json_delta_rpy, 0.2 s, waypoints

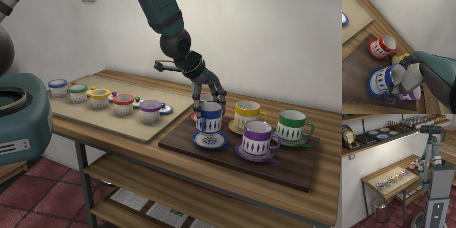R 573 55 127, 6 -17 -98, 94 33 0, 67, tips 15 6 124, 22 87 125, 4 88 125. Base. Camera 162 -597 484, 37 82 -44, 91 -41 0

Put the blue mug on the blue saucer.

{"arm": {"position": {"x": 4.0, "y": -7.3, "z": -2.6}, "rotation": {"roll": -0.1, "pitch": -0.4, "yaw": -0.6}, "grip": 0.54, "thumb": {"thumb_x": 0.9, "thumb_y": 21.9, "thumb_z": -2.0}, "index": {"index_x": -0.6, "index_y": -14.7, "index_z": -0.7}, "middle": {"middle_x": 0.1, "middle_y": -6.7, "middle_z": -0.8}}}
